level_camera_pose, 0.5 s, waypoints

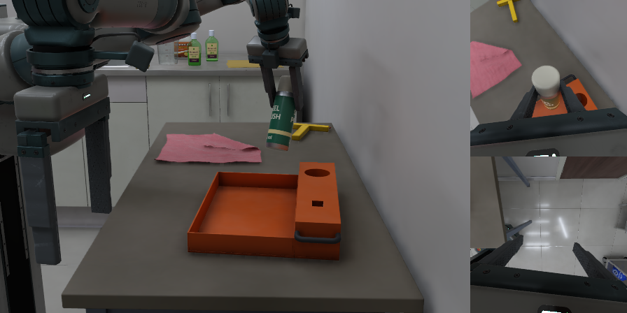R -183 272 615, 0 100 0, -18 0 -98, 128. L 121 289 1365, 19 91 36, 87 0 -49, 54. Base. Camera 504, 0 30 96, 100 0 0
R454568404500600500482500402128 L530572591519591536587500451054 B500500500

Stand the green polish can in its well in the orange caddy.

L546573567556568547564500423044
